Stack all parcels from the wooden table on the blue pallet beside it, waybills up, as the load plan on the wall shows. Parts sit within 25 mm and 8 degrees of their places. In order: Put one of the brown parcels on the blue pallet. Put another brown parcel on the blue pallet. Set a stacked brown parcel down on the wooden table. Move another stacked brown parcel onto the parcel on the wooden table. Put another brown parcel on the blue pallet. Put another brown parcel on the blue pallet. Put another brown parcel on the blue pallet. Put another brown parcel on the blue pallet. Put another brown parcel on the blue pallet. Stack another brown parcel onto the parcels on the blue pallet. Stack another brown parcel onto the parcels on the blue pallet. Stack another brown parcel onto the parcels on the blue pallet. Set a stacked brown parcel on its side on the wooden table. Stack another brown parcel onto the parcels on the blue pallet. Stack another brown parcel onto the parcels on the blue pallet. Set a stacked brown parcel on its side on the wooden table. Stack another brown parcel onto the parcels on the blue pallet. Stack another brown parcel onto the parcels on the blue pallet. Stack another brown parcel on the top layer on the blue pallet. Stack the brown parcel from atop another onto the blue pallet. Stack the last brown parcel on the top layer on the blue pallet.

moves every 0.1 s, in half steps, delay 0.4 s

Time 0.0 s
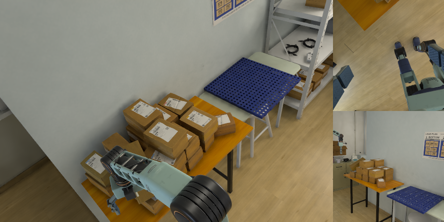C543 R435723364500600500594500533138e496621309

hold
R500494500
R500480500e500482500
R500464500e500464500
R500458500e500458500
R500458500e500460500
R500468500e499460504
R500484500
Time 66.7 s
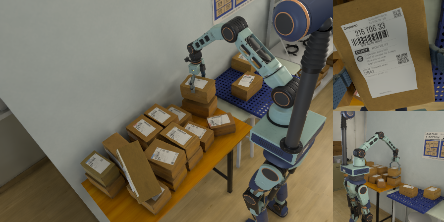C543 R506767579500600500553500585132e550646522

R500510500
hold
hold
R500498500
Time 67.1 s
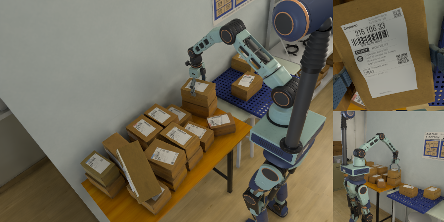C543 R506773579500600500553500585132e549650524

hold
hold
hold
R500500500500500500510
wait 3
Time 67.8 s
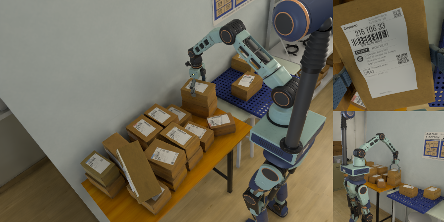C543 R506774579500600500553500585132e549650524

R500494500
R500478500
R499460497
R500444493
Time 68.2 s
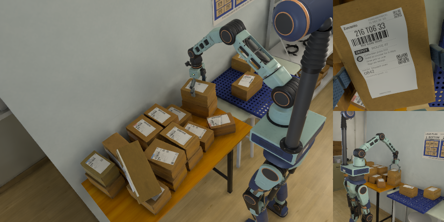C543 R506774580500600500553500585138e549650524

R497442477
R488456442500502500500
R483472409498504499500
R481482398498506499500
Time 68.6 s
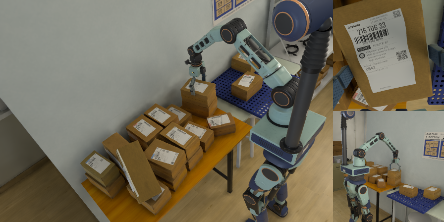C543 R506769579500600500553500585138e550648523

R481488398500506500500
R480492396500504500500
R481492398498504499500
R481492398498506499500
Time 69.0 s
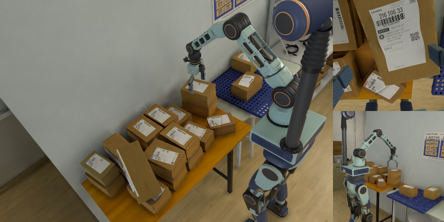C543 R503759565500600500554500584138e551636511

R481492398498506499500
R481492398498504499500
R480492396498504499500
R480492396500506500500
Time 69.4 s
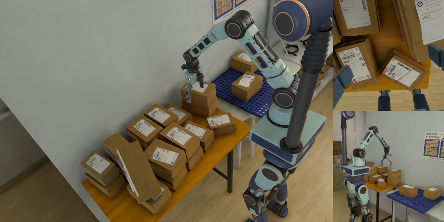C543 R499757545500600501557500582138e551631501

R479492397500506500500
R481494398497504501500
R482494399497504501500
R481492398498504499500
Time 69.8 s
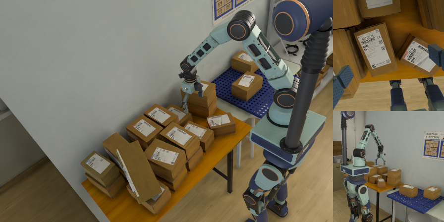C543 R494755520500600501561499579138e551625487

R481492398498504499500
R482492404498506499500
R484494417
R488496437499502502500
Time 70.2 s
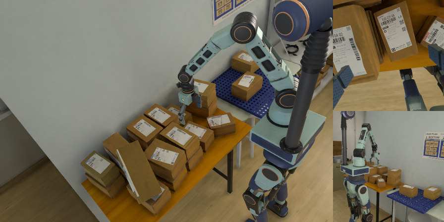C543 R490754497500600501564500577138e551623477

R493498461499502502500
R496498484
hold
R500500500
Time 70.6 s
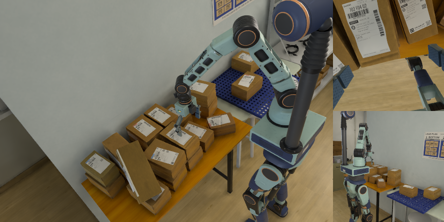C543 R486752479501600500567499574138e551623471

hold
R495502504500500500487
R485510514
R471518525
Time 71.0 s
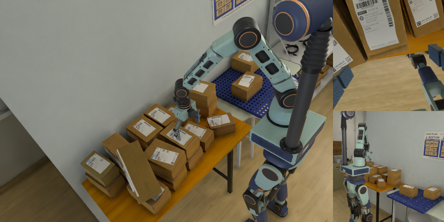C543 R485752474500600500568500574138e551623469

R458528536
R448534546
R443540550
R448542546
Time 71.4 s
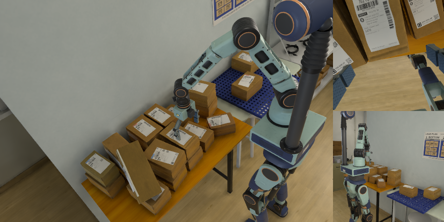C543 R484753475500600500568500574128e549624469

R464542530
R478544517
R492544507
R497540501
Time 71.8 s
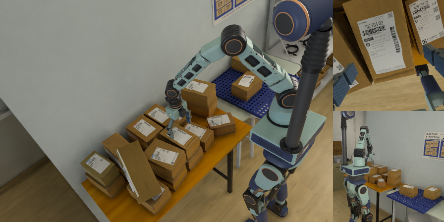C543 R473760485501600500568500574125e539632474

R498534499
R499526497
R498512499
hold
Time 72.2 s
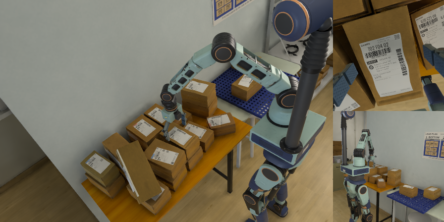C543 R468770489501600500568500574125e531640477

R502500501
R502500501500500500483
hold
hold
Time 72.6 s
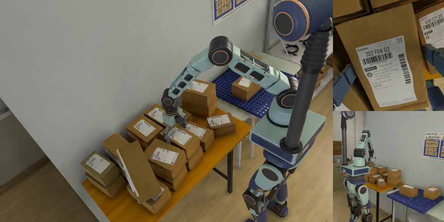C543 R467775489500600500568500574125e529643477

hold
hold
hold
R502502501500500500494
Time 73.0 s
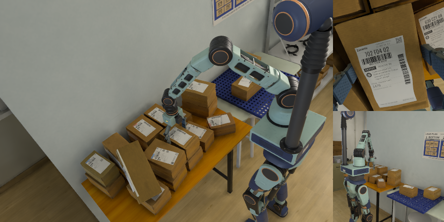C543 R468775489500600500568500574115e529643477

hold
hold
hold
hold
R500484500
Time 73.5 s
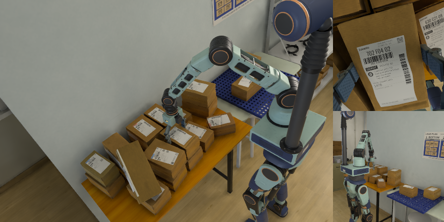C543 R468775489500600500568500574112e529643477

R500462500
R498432499
R500410500
R500398500
R502390501
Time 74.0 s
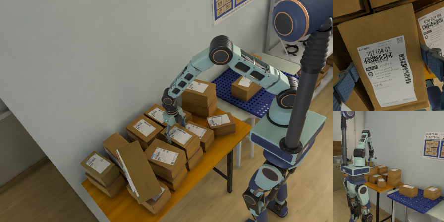C543 R468773489500600500568500574111e530642477

R513394510499502497500
R529400522498506499500
R552424537500512500500
R572444551500516500500
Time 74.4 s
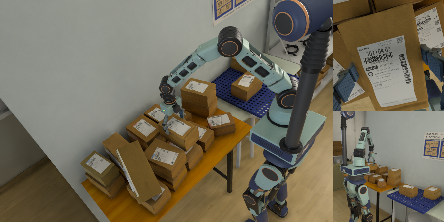C543 R468754489499600500567500574111e538634476

R581472559499518497500
R585492566499520497500
R587506565501522498500
R587510565501522498500
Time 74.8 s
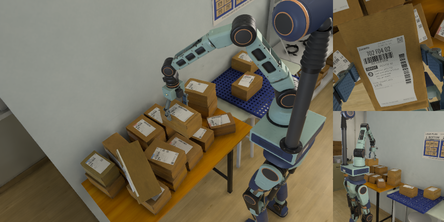C543 R476734495499600500572500569111e550624476

R587512562499520497500
R586514564498520499500
R584514563500522500500
R587514565501522498500
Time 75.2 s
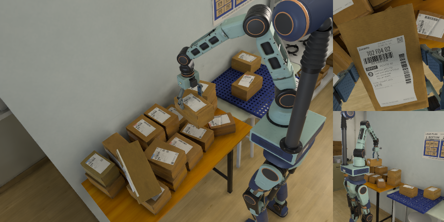C543 R495733509499600500582500557111e563617478

R587514562501522498500
R587514565501522498500
R587512565501522498500
R586512564501522498500
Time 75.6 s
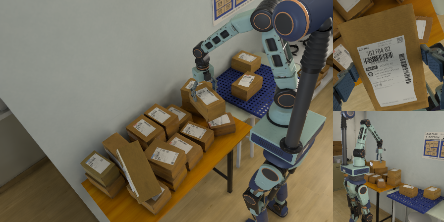C543 R514737523499600500590501543111e571615481

R585512561498522499500
R586514564500522500500
R589514566501524498500e497506526
R587512562501522498500
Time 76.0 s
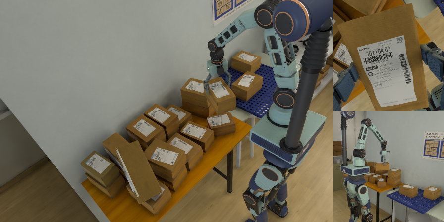C543 R533740537500600500596500527111e576614484

R584512563501522498500
R586514564501522498500
R586514564500522500500
R586512564500524500500
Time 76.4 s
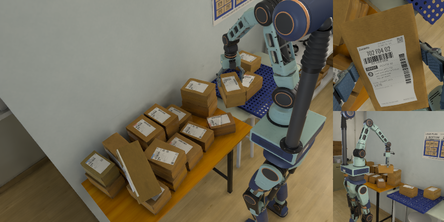C543 R553744551499600500600501510111e577615489

R588512563501524498500
R587514562501522498500
R586514564501522498500
R589514566501522498500
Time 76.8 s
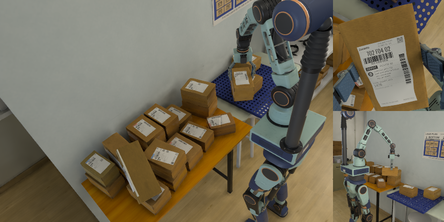C543 R572747565499600499600501493111e577618499

R588512563501522498500
R587512565503522499500
R584512563502522501500
R586514564503522499500
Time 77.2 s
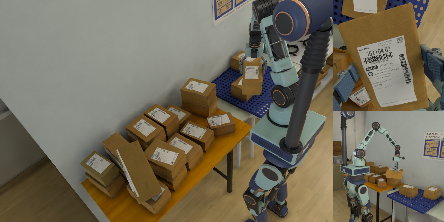C543 R591751580500600499597500475111e579623512

R587514562501522498500
R585512561501522498500
R586512564503520499500
R587514565503520499500
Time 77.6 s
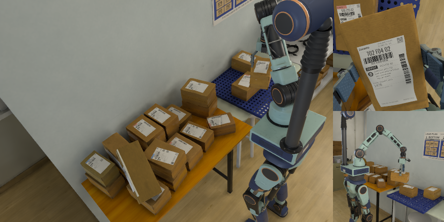C543 R610754594500600499591500459111e585632525

R587518562501520498500
R582524562503520499500
R577540559503518499500
R571554553503516499500
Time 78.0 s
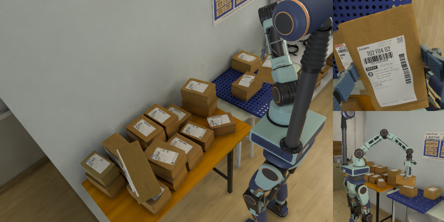C543 R629757608500600499583500445111e593643538

R562572545503514499500
R547584534503510499500
R530592524503506499500
R516592516502504501500
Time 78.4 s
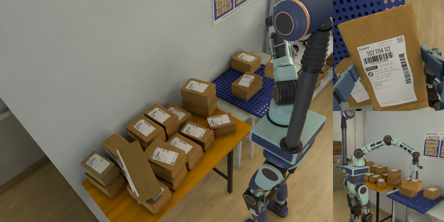C543 R647765621500600499574499433111e606660549

R507570508
R503550502
R499520502501500498500
R498504499
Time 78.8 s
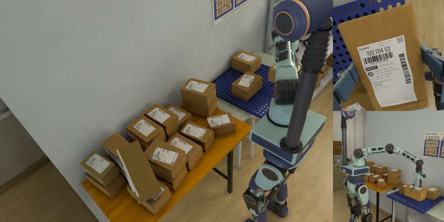C543 R657786628500600500569500428111e618687555

hold
hold
R500514500
R498528499
